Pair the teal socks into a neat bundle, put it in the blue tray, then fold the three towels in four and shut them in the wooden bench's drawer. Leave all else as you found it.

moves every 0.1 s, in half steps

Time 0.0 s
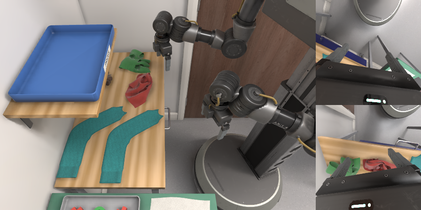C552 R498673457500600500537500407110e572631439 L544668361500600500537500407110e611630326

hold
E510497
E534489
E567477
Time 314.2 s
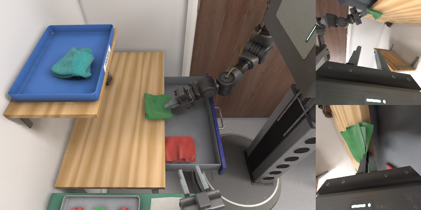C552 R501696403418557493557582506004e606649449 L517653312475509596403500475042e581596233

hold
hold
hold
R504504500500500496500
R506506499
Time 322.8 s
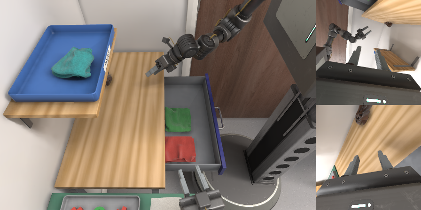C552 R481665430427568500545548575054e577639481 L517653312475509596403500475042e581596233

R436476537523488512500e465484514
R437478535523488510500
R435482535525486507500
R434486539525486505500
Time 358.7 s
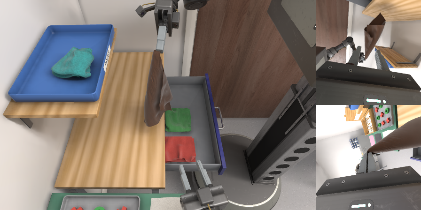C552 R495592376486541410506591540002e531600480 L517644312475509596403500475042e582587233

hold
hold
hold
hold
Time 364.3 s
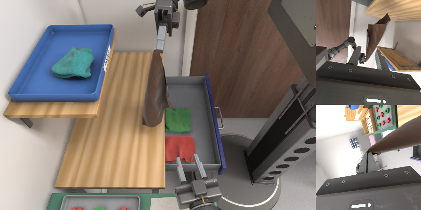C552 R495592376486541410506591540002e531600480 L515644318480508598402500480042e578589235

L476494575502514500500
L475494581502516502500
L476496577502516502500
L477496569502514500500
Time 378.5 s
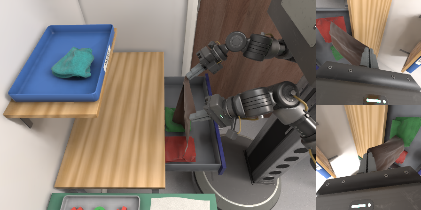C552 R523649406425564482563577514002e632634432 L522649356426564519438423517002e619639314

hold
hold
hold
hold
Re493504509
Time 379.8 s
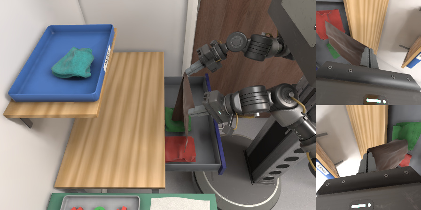C552 R522648413421561491561579506002e630636439 L521648363424560524443420518002e616639310

R491500549501522508500 L491498549503508508500
R493500545501522508500 L493498545503508506500
R492500535501522506500 L492498537503508506500
R492500533500522504500 L492498533502508504500
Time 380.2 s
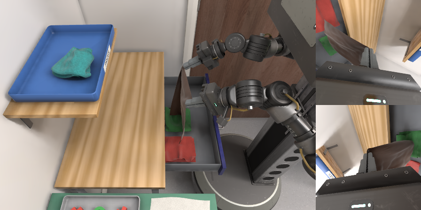C552 R520648423418557504556582497002e632635439 L519648372422556529447417519002e613640312

R489500531500524504500 L491500531500508504500
R491500529500524504500e487502471 L491500531500508502500
R491500527500524502500e479502472 L491500529500508502500
R491500525502524502500e475504477 L491500527502508502500
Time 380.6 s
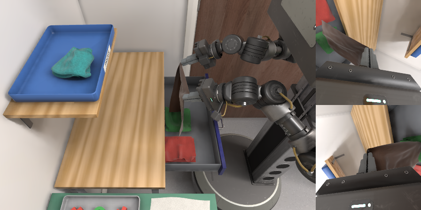C552 R518648429418555519553584487002e629636433 L517648379423555534450416522002e609640312

R492500519502522502500e476504481 L492500519502508502500
R495500513500518502500e478504484 L495500513500506502500
R499500508500512500500e487502487 L499498508500504502500
L500498504
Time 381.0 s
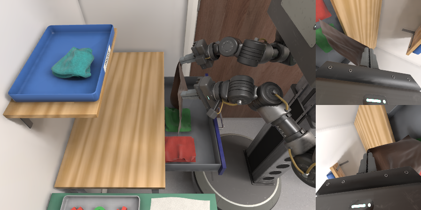C552 R517649432421554529550584481002e625636430 L516648382424553537452415524002e606640311

hold
hold
hold
hold
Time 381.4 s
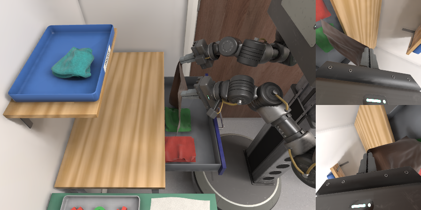C552 R517649432421554530550584481002e624636429 L516648382424553538452415524002e605640310

hold
hold
hold
hold
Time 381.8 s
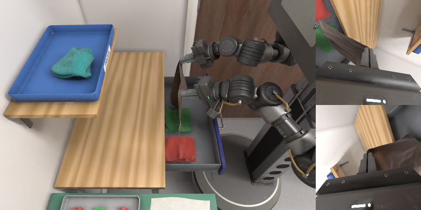C552 R517649432421554530550584481002e624636429 L516648382424553538452415524002e605640310

hold
hold
hold
hold
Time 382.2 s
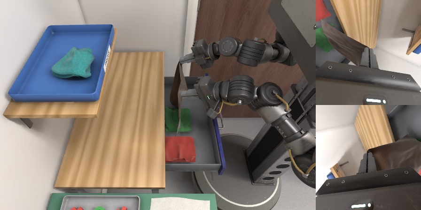C552 R517649432421554530550584481002e625636429 L516648382424553538452415524002e605640310

hold
R498500500 L498500500
R486500502 L488500499
R472500501e465510508 L474500499
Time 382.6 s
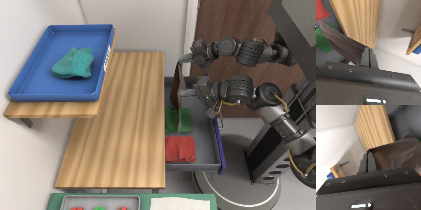C552 R516648432421554530550584481002e623636429 L515648382424553538452415524002e604640310

R454502501e445512508 L456502499
R438504503500500498500e434512501 L439504499500500498500
R430504504e429508496 L433504497
R430504502e429506498 L433504495500502498500
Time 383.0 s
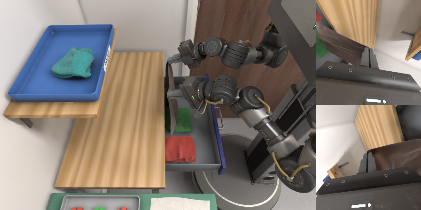C552 R502649433421554530551584481002e610639430 L502649382425554537451416524002e593640308

R432508501498502498500 L433506495
R432510501 L433510497498500498500
R432514501500500498500 L433516497
R430520504 L431520497500500498500
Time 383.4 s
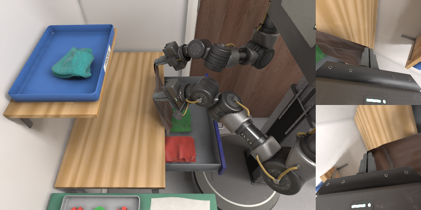C552 R488652432422556530552583480002e596639430 L488652382425555537451417525002e581638306

R430524502500500498500e438496523 L433522495
R434526499e441496527 L435524495500500498500
R438530501500500498500 L439530495
R442536500 L443534494
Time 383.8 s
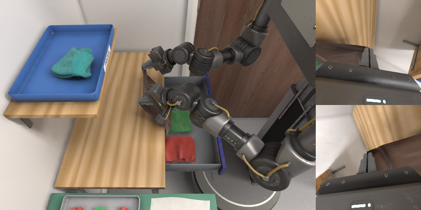C552 R474658432423557529553582480002e584638434 L474658382426556537450417525002e572636308

R443542498 L445540494498500498500
R447546496500500498500 L449544494
R451548495 L453546493
R453546497 L457546493
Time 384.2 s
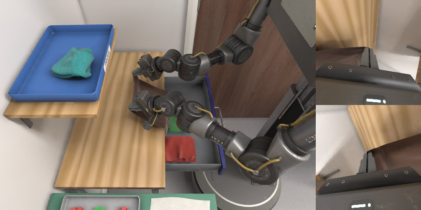C552 R462667431424557529554582480002e575636434 L463667381426557537449418525002e565633311

R459546496498500498500 L461546490500500498500
R463546496 L465546492
R467546496 L469546493498500498500
R470546497500500498500 L469544493
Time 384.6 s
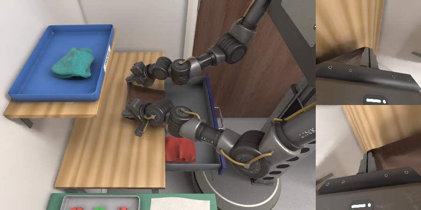C552 R454677430424558529554581479002e568633432 L456676380427558536448419526002e559631315

R470542497 L471540493
R470536497 L471534493500500498500
R470530499 L469528495
R468524502 L467522496
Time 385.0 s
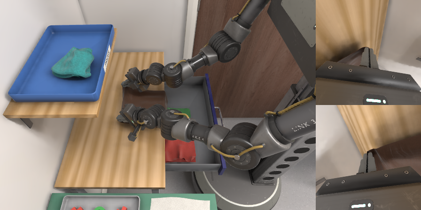C552 R449683429424559529555581479002e560629430 L450683379428559536447419526002e552628319

R468518502 L468520498
R470516501 L469518495
R476512503 L475512497
R484508502 L483508496
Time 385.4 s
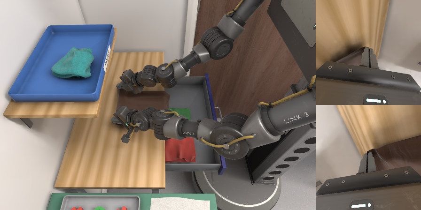C552 R442687429424559528555581479002e551624428 L443686379428559536447419526002e545623324

R492506503 L494504497
R498502502
L502500498
hold
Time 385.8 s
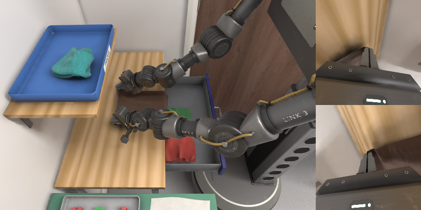C552 R441687429424559528555581479002e549622428 L442686379428559536447419526002e544622325

hold
hold
hold
hold
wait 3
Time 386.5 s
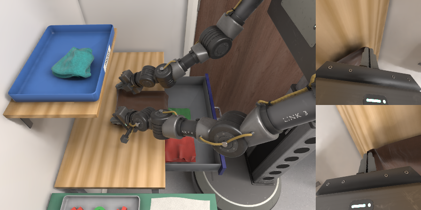C552 R441687429424559528555581479002e549622428 L442686379428559536447419526002e544622325

R496502502 L496502498
R492502503 L492502499
R490500501 L490500499
R494500501 L492500497
